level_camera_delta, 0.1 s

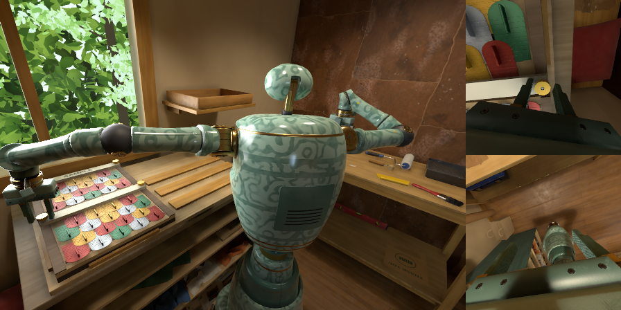R 583 326 1072, -1 100 0, 65 1 -76, 110. L -594 488 540, 0 100 -1, -89 -1 -46, 40. Base. Camera 567, 2 40 92, 100 -6 0

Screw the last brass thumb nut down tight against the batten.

R500500500 L501499500499445500500 B500500500
